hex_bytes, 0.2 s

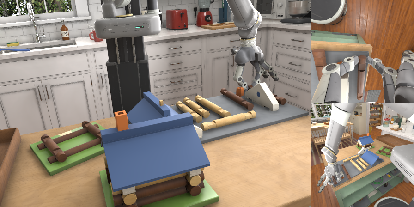R 380 371 1093, 10 99 4, 93 -10 35, 18, tips 0 -22 175, 30 116 165, 0 20 178, -30 116 164. Base. Camera 410, -3 36 93, 100 7 0

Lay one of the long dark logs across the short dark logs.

7FB812704800800800FAD8008008008007EA80E8008008008007C681E800800800
